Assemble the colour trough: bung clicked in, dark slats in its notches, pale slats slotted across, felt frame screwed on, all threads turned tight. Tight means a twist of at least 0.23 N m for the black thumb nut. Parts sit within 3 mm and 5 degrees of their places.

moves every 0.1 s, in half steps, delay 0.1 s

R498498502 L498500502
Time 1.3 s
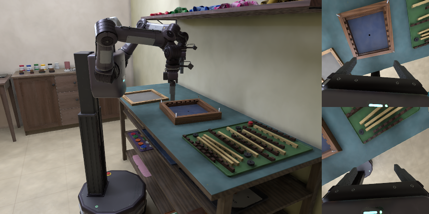C520 R515586522500600500500500400110e441508507 L534573625500600500500500400110e470503670

L498500504
L499502510
L503506522498502500500
L508514535496502500500
L513520549496502498500e519520543
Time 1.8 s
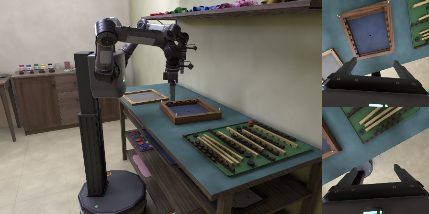C520 R515586522500600500500500400110e441508507 L535574628500600499499499400110e470503672

L514526559496502498500e520526553
L513534569494502500500e518530561
L513542579494504500500e515534569
L510550589496504498500e513542575
L506556597496504498500e509548579
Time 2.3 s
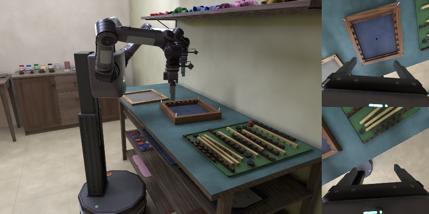C520 R515586522500600500500500400110e441508507 L540584646501600494496494400110e474510689

L499564602e503556582
L491570606e497560582
L483574605500502498500e487564581
L477574603e479564575
L469574600502502500500e473564568
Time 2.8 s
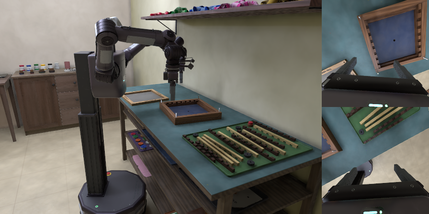C520 R515586523500600500500500400110e441508507 L538603675502600493494493400110e472525713

L462570594504502500500e470562560
L456566587506502500500e464558554
L455562579506502500500e463552546
L455554569506500502500e463544538
L458544557506500502500e468536528
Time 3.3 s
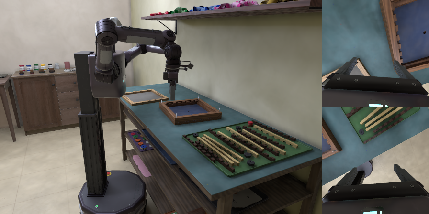C520 R515585523500600500500500400110e441508507 L528622699501600497492497400110e462542731

L463536546e470528522
L470526536504500500500e477524516
L478516523
L487508511
hold
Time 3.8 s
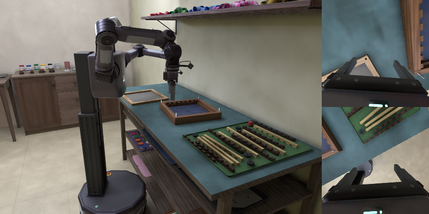C520 R515585523500600500500500400110e441508507 L520631710500600500492500400110e453550737

hold
hold
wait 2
L496496498
hold
hold
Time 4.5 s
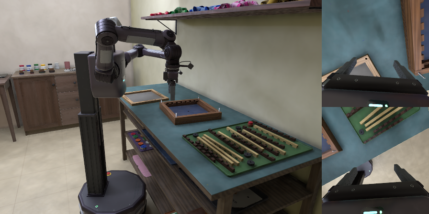C520 R515585523500600500500500400110e441508507 L520631710500600500492500400110e453550737

hold
R496494500 L498494500
R496482500e506482502 L498482500e508478497
R498466500e506464502 L498464500e508460497
R498454500e506456502 L498452498e506454496
R496448498e504454506 L496446500e506456496
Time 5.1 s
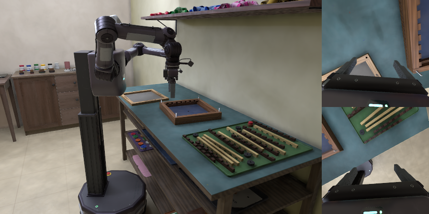C520 R515581523500600500500500400110e441504507 L520626710500600500492500400110e453546737

R498450498e504456506 L496452500e506456496
R498460500e506460502 L498460500e508460497
R498462500e506460502 L498460500e508460497
R498460498e506460502 L498460500e506458496
R496460498e506460502 L496460498e506460496
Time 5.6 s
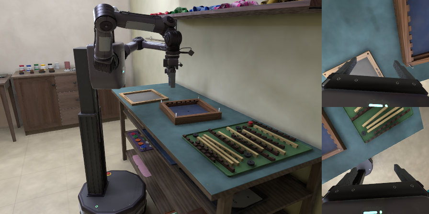C520 R515570523500600500500500400110e440492508 L520615710500600500492500400110e453534737

R496460500e506460502 L496458498e508460497
R496466500e506462500 L498464500e508460497
R498478500e508472497 L498480500e508468497
hold
hold
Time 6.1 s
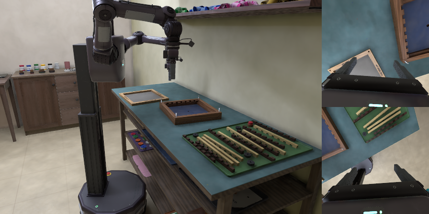C520 R515559523500600500500500400110e441482507 L520604710500600500492500400110e453524737

hold
hold
hold
B501498498
B506490492
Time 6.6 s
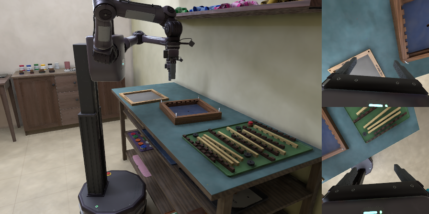C520 R515559523500600500500500400110e441482507 L520605710500600500492500400110e453524737

R498500496 B513477484
B520465476
B525456469
B528450464
B529448463
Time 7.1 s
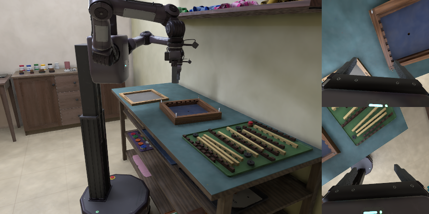C520 R517560497500600500491500400110e442482491 L537605682500600499484500401110e470523719

L492496505500500500500 B528449464
B525454467
B521462472
L496500506 B516472478
B509483487
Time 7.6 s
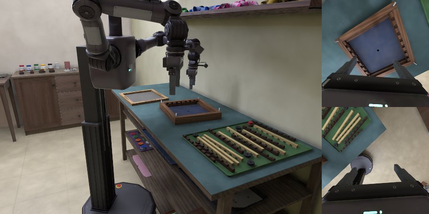C520 R514560457500600501479501402110e438482460 L558604639500600500471500404110e496524684

B504493495
B506493495
B515484487
B525473478
B532464472
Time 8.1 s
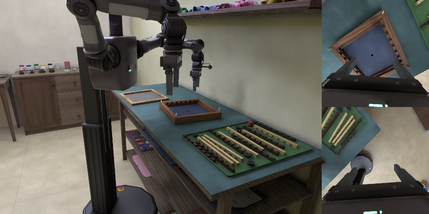C520 R512557450500600499475499403110e437482451 L564605629500600498467499405110e505524672

R506514472 B537458467
B540455465
B539456465
B536459468
B531465472
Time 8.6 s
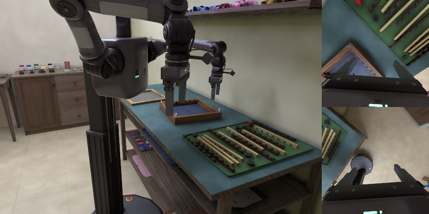C520 R512560407500600501463500407110e437482424 L586604578500600500455500411110e531524634

B524472478
B516481485
B508492493
B505496496
B511493492
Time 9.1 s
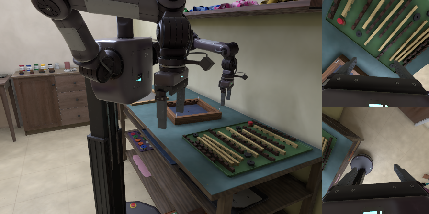C520 R508560389500600501457501410110e434482408 L593604555500600500450500414110e544524611

L500500504500500500500 B521486484
B531479477
B538473472
B543469469
B544467468
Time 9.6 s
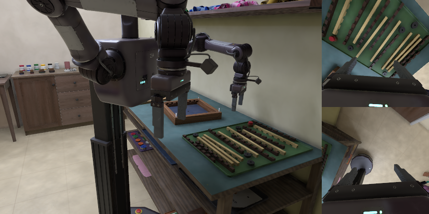C520 R507560370500600500450500413110e435482395 L605605529500600500443500418110e558523590

B543468468
B540471470
B536474473
B530479478
B522485484
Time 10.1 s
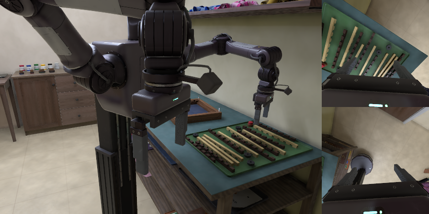C520 R502559339500600500440500420110e432482373 L617604487500600500434500425110e578524552

B512491490
hold
hold
hold
hold
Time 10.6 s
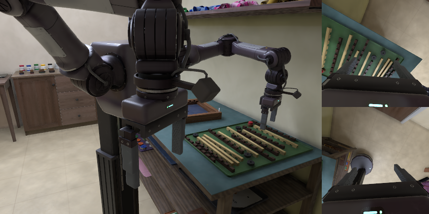C520 R500559334500600500438500421110e431482367 L618604478500600500432500426110e583524541

hold
hold
hold
hold
hold
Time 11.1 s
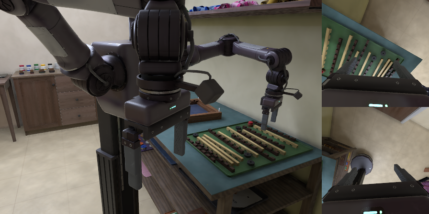C520 R501560333500600500438500421110e432482366 L619605477500600500432500426110e583524540

hold
L500500502
L506506504498496502500
L517514517496486504500
L530524538494474506500e495524516
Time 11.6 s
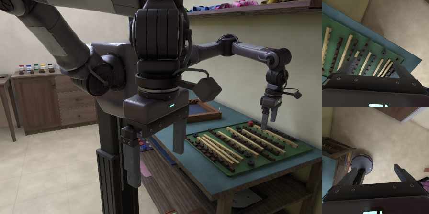C520 R500559333500600500438500421110e432482366 L620605479499600499434498425110e583524541

L542536561494464506500e493536522
L552546590493456508500e488540527
L554554622493448508500e480536535
L550558654496440504500e471532542
L540552679502438502500e469526544
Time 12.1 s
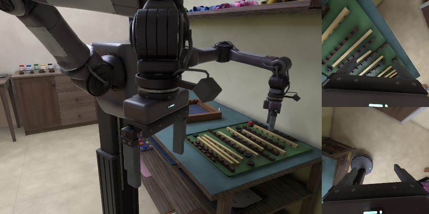C520 R500559333500600500438500421110e432482366 L634618503494599491470490405110e579533548

L525544698506440500500e465518538
L509530701508442499500
L493516690510448497500
L483504663512458495500
L482498625512470497500
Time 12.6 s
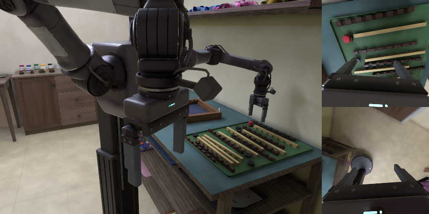C520 R500559334500600500438500421110e432482367 L638627556498600495524496403110e569538560

L487494579508482499500e491494509
L494494532504492498500e498494504
Le502496500
hold
L498498498
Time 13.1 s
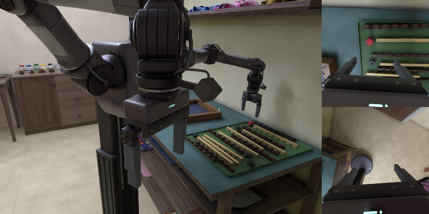C520 R500559333500600500438500421110e432482366 L636627571500600500536500407110e565537563

L496498500500500500460
L503500510500500500460
L515504523500500500460
L526518536
L533532544500500500460
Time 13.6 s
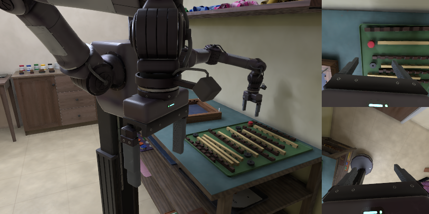C520 R500559334500600500438500421110e432482366 L638628574500600499536500407091e568538561

L528534536500500500460
L515528519502502498465
L501518508
hold
hold
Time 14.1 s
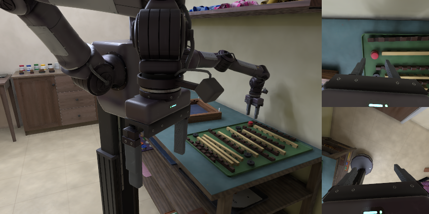C520 R501559333500600500438500421110e432482366 L644636581500600500535500406050e580544548

hold
L498498498
hold
hold
hold
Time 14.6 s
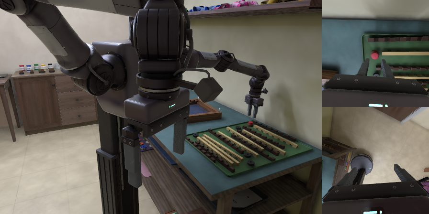C520 R501559333500600500438500421110e432482366 L644636581500600500535500406035e580544547

hold
hold
hold
L496496496
hold
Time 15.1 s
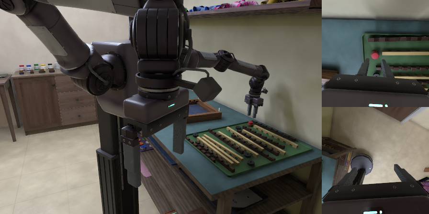C520 R500559334500600500438500421110e432482366 L644636581500600500535500406035e580544548

hold
L494516502
L494534504e507520486
L496540504e507522484
L498538502e507526482
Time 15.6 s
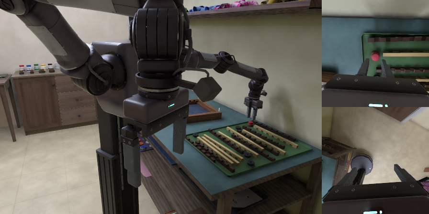C520 R500559334500600500438500421110e432482366 L643641581500600500535500406035e580546547

L496528498
L496516500
L496506500
hold
hold
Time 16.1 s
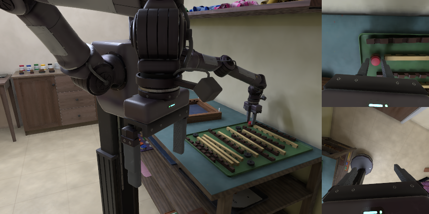C520 R500559334500600500438500421110e432482366 L643647581500600500535500406035e581550544

L496498498500498500464
hold
hold
hold
hold
L496496500
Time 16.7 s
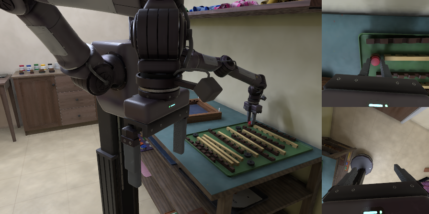C520 R500559334500600500438500421110e432482366 L643647581500600500536500407025e581550544

hold
hold
L498478500
L496456500
L494430500
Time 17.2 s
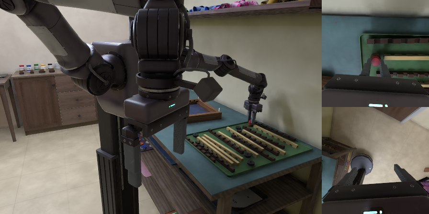C520 R501559334500600500438500421110e432482366 L644644581500600500536500407024e581549544

L488414501
L463420518
L438440534
L419466545
L410488550
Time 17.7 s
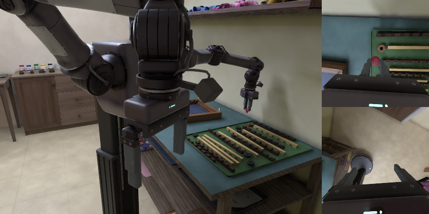C520 R500559333500600500438500421110e432482366 L635626587500600500536500407024e571538559

L410498552
L412500552e427486543
L412498552e432470532
L410496554e432470530
L410496554
